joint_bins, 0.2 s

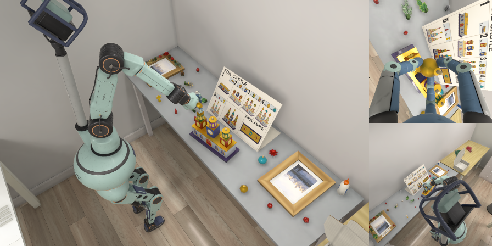R joints 26 11 125 -105 -27 131, 470 -126 247, 57 15 -81, 64 -69 32, 35, tips 0 -26 146, 19 11 146, -25 15 146. Torso joints 272. Base. Camera -157 -1135 1474, 30 58 -75, 82 -56 -10

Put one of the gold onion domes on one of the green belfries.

132 130 128 133 126 122 37 128 126 129 130 129 129 126 129 129 128 128 128 128
